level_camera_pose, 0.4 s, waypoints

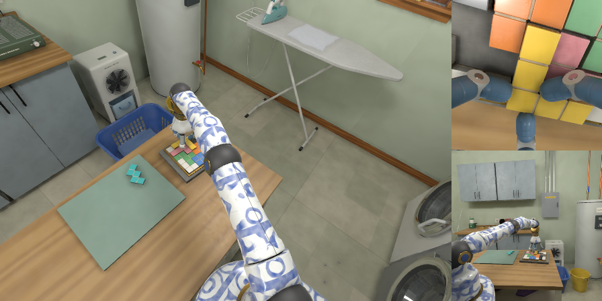R -101 773 632, 1 100 1, -88 1 -48, 27, tips 0 -22 133, 19 10 133, -19 10 133. Base. Camera 805, 8 79 61, 100 -9 0
R475693408501600501412501452027t500500500i500500500m500500500 B500500500

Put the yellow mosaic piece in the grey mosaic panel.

R475693408501600501412501452029t500499500i501501500m499500500
